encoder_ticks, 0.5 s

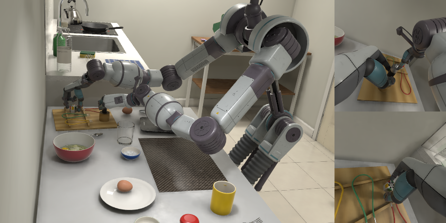R joints 61 21 -28 76 4 -80 54, 888 -287 37, 0 0 -100, 82 -57 0, 31, tips 22 23 153, 22 93 154, 9 54 93. L joints 64 23 -71 101 -3 -51 126, 731 -179 93, 29 -77 -57, -94 -35 0, 6, tips 21 -37 153, 25 -74 155, 9 -54 88. Torso joints 482. Base. Camera 853 1611 808, -23 -90 -37, -97 20 11
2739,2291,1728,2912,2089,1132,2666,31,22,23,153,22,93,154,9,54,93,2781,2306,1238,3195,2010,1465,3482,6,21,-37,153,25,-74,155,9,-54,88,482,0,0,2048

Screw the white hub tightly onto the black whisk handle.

2740,2290,1728,2909,2091,1134,2664,24,22,28,153,23,89,154,8,55,93,2782,2306,1239,3194,2009,1465,3482,0,25,-72,140,30,-41,140,9,-54,81,482,0,0,2048
